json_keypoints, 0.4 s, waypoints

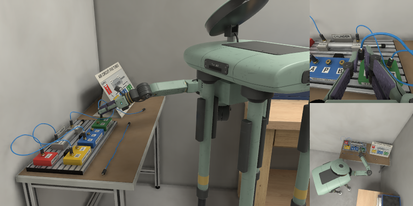R 659 402 936, 38 83 -41, 89 -45 -9, 13. Base. Camera -723 735 1462, 86 -40 -33, -43 -90 -2
{"arm": {"points": [613.2, 302.4, 985.4, 644.5, 409.1, 937.5, 673.4, 394.3, 934.6]}, "base": [0.0, 0.0, 0.000]}

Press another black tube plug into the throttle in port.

{"arm": {"points": [640.5, 302.8, 953.0, 673.5, 411.2, 912.2, 692.0, 403.7, 912.1]}}
